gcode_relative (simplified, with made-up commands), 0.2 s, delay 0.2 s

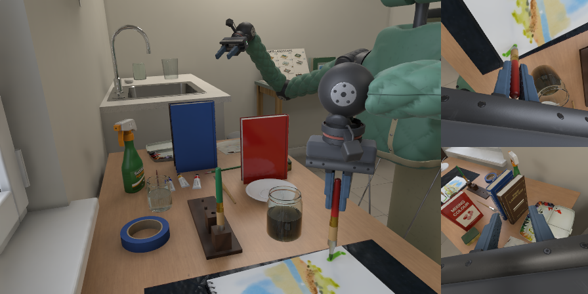R 559 -470 372, 74 52 -43, 58 -82 1, 45. L 692 369 143, 0 -1 -100, 70 -72 1, 13. Base. Camera 1077 779 439, -34 -88 -32, -93 38 -4

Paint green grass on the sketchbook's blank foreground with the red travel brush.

T1 G91 G1 X-0.8 Y0.6 Z0.7
T2 G91 G1 X-0.7 Y8.1 Z0.3 A0.0 B0.0 C0.0 S0.0
M100 (base) 0.1 0.0 -0.1
